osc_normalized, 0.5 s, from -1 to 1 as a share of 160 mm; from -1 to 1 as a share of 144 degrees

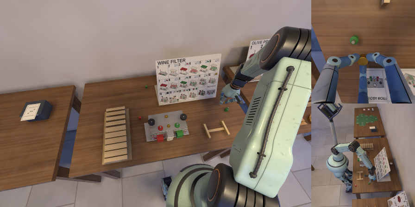R 438 -328 60, 0 -1 -100, 50 87 0, 19, tips 0 -18 145, 15 8 146, -15 8 145. Base. Head -10 56. Camera 39 198 754, 55 -10 -83, -17 -98 0

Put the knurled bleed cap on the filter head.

[-0.177, 0.581, 0.340, -0.001, 0.002, -0.004, 0.95, 0.000, 0.000, 0.000, 0.000, 0.000, 0.000, 0.000, 0.000, 0.000, 0.000, 0.000, 0.000, 0.000, 0.000]
